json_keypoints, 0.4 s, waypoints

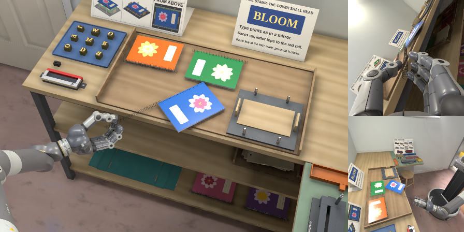R 754 157 18, 76 -65 0, -32 -37 -87, 19, tips 0 -21 176, 30 15 177, 0 21 179, -30 13 177. Base. Camera -32 -344 1303, 56 19 -81, 32 -95 -1
{"arm": {"points": [663.2, 235.8, 18.4, 760.4, 164.7, 35.4, 747.9, 150.2, 1.5], "thumb": [0.0, -21.2, 176.2], "index": [30.3, 14.6, 176.7], "middle": [0.0, 21.1, 179.1], "ring": [-30.3, 12.6, 176.8]}, "base": [0.0, 0.0, 0.000]}

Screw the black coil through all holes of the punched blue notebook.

{"arm": {"points": [663.2, 234.8, 18.9, 770.4, 175.3, 24.8, 737.8, 137.6, 13.4], "thumb": [0.0, -29.0, 176.2], "index": [30.3, 24.9, 177.5], "middle": [0.0, 25.9, 178.0], "ring": [-30.3, 25.4, 178.4]}, "base": [-0.1, 0.0, 0.000]}
